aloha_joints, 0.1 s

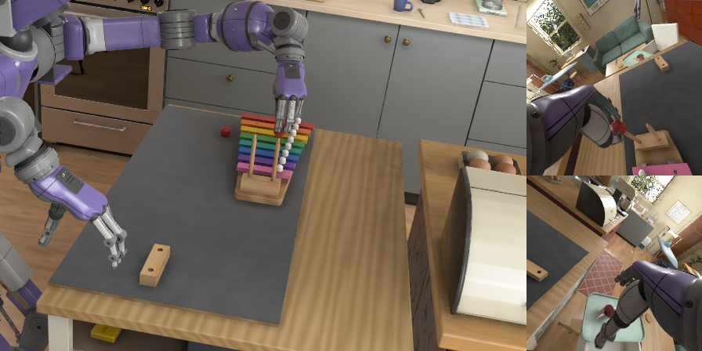R joints 20 70 47 120 78 -98 15, 388 -433 1097, 0 0 -100, 100 0 0, 96, tips 15 -12 123, 21 106 124, 4 106 125, -13 107 122. L joints 120 35 -74 57 110 -81 -48, 627 168 1084, 0 0 -100, -31 95 0, 20, tips 15 -30 124, 24 -65 126, 7 -65 125, -10 -43 56. Torso joints 419. Base. Camera 723 -1346 1767, -7 88 -48, 98 14 12
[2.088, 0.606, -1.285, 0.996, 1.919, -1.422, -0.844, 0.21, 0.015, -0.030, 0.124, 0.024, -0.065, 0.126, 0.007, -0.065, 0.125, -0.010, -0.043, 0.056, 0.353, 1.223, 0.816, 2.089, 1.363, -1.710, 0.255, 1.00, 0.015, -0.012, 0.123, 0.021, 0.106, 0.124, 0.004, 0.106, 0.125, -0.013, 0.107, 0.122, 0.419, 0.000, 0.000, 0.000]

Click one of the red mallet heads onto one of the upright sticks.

[2.082, 0.610, -1.286, 1.006, 1.914, -1.415, -0.841, 0.06, 0.017, -0.041, 0.121, 0.023, -0.059, 0.124, 0.006, -0.061, 0.124, -0.010, -0.043, 0.056, 0.353, 1.223, 0.816, 2.090, 1.363, -1.710, 0.256, 1.00, 0.015, -0.012, 0.123, 0.021, 0.106, 0.124, 0.004, 0.106, 0.125, -0.013, 0.107, 0.122, 0.419, 0.000, 0.000, 0.000]
